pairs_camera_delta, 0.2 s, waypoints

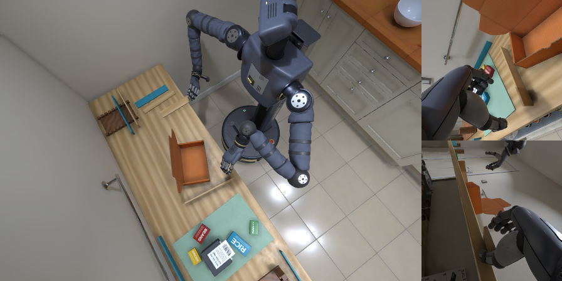R -138 -291 1353, -52 84 17, 41 42 -81, 48, tips 16 18 124, 21 79 125, 4 82 125, -12 83 122, -27 84 110. L 109 120 1007, 22 65 73, 84 -50 20, 75, tips 15 -2 125, 21 -91 125, 4 -92 125, -13 -92 122, -27 -92 108. Base. Camera 1995, -5 -31 -95

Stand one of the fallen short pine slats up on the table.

R: position x=+0 y=+1 z=+1 rotation rx=-13.8 ry=+9.1 rz=-1.8 grip=-1 thumb thumb_x=-1 thumb_y=-2 thumb_z=+0 index index_x=+0 index_y=+0 index_z=+0 middle middle_x=+0 middle_y=-3 middle_z=+0 ring ring_x=+0 ring_y=-4 ring_z=+0 little little_x=+0 little_y=-3 little_z=+0 | L: position x=+0 y=+0 z=+0 grip=+1 thumb thumb_x=+0 thumb_y=+0 thumb_z=+0 index index_x=+0 index_y=+0 index_z=+0 middle middle_x=+0 middle_y=+0 middle_z=+0 ring ring_x=+0 ring_y=+0 ring_z=+0 little little_x=+0 little_y=-1 little_z=-1 | base forward=+0 left=+0 turn_left=+0.0
